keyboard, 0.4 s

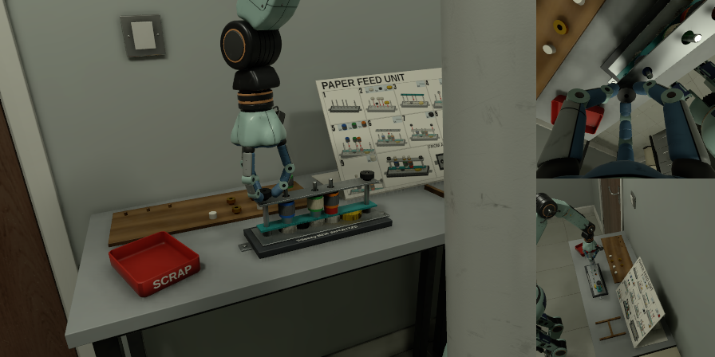R -26 250 635, 1 100 0, 57 0 -82, 22, tips 0 -19 146, 18 10 146, -15 9 146. Base. Camera 357, -2 34 94, 100 7 0

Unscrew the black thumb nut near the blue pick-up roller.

> a2 f1 w1 x15 thumb 0 -2 1 index 2 2 2 middle -4 -1 3
